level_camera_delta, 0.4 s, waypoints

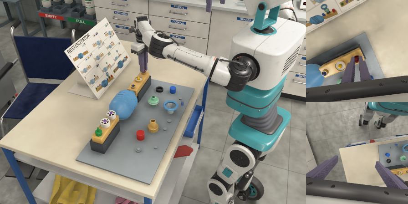R 314 581 1469, 0 100 0, -64 0 -77, 128. L -58 862 1318, 0 100 0, 63 0 78, 14. Base. Camera 984, -1 64 77, 100 1 0

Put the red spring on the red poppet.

L500501500501501500515 B500500500
